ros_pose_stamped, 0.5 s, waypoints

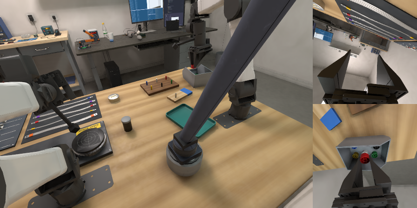R 386 -333 95, -13 -8 -99, 99 -10 -13, 24. L 354 296 108, 93 -1 -37, -5 99 -15, 75. Camera -192 159 385, 74 -33 -59, -45 -89 -6
right_pose: {position: {x: 0.3865, y: -0.3329, z: 0.0949}, orientation: {x: -0.737, y: -0.672, z: 0.075, w: 0.017}}
right_gripper: {position: 0.0237}
left_pose: {position: {x: 0.3542, y: 0.2962, z: 0.1081}, orientation: {x: -0.066, y: 0.826, z: -0.048, w: 0.558}}
left_gripper: {position: 0.0750}

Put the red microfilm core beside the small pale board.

right_pose: {position: {x: 0.3717, y: -0.2959, z: 0.1174}, orientation: {x: -0.540, y: -0.840, z: 0.047, w: 0.026}}
right_gripper: {position: 0.0187}
left_pose: {position: {x: 0.3542, y: 0.2961, z: 0.1081}, orientation: {x: -0.066, y: 0.826, z: -0.048, w: 0.558}}
